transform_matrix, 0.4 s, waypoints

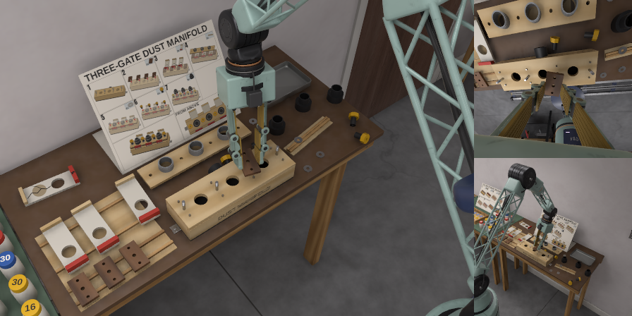R 688 42 150, -26 12 -96, -28 -96 -5, 43. Camera 69 573 1117, 50 -40 -77, -61 -79 1
matrix: 0.923 -0.284 -0.259 0.688 -0.260 -0.958 0.123 0.042 -0.283 -0.047 -0.958 0.150; gripper: 0.043

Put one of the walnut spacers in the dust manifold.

matrix: 0.926 -0.053 -0.373 0.700 -0.049 -0.999 0.021 -0.053 -0.374 -0.001 -0.927 0.146; gripper: 0.034
